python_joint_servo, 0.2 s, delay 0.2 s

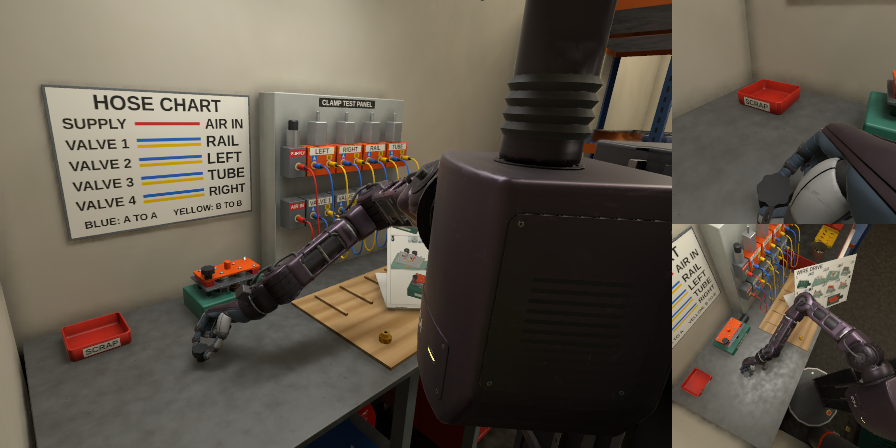R joints 34 74 -72 108 0 -29 136, 478 -290 33, 37 52 -77, 82 -58 0, 16, tips 13 19 105, 13 58 105, 5 37 54, -8 35 48, -18 34 44. Torso joints 727. Base. Camera 203 325 497, 4 -95 -30, -100 -5 4
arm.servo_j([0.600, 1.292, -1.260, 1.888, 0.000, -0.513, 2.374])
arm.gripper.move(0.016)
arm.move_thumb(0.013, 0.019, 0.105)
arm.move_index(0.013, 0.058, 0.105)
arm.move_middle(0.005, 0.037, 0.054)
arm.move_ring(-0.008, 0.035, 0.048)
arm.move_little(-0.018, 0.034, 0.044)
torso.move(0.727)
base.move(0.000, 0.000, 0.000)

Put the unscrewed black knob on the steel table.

arm.servo_j([0.596, 1.269, -1.279, 1.857, -0.050, -0.504, 2.415])
arm.gripper.move(0.001)
arm.move_thumb(0.013, 0.027, 0.102)
arm.move_index(0.013, 0.051, 0.104)
arm.move_middle(0.005, 0.038, 0.054)
arm.move_little(-0.018, 0.034, 0.045)
